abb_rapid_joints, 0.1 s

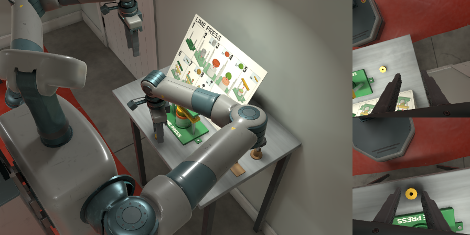R joints 83 -5 -97 102 -98 85 -48, 423 156 26, 0 -1 -100, 41 91 -1, 48. L joints 107 70 -100 108 97 -94 25, 534 453 189, 0 0 -100, 22 98 0, 47. Torso joints 661. Base. Camera -43 -534 1078, 41 51 -76, 77 -63 -1
T_ROB_R: MoveAbsJ [83.1,-4.5,-97.4,102.4,-98.2,85.1,-47.8], vmax, fine, tool0;
T_ROB_R: g_MoveTo 47.8;
T_ROB_L: MoveAbsJ [106.9,69.5,-99.8,107.7,97.0,-93.9,25.1], vmax, fine, tool0;
T_ROB_L: g_MoveTo 47.5;
Set_torso [660.8];
Set_base [0.0,0.0,0.0];

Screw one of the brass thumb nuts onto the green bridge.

T_ROB_R: MoveAbsJ [82.2,-4.5,-98.2,102.1,-99.3,84.4,-47.4], vmax, fine, tool0;
Set_base [0.0,0.2,0.0];
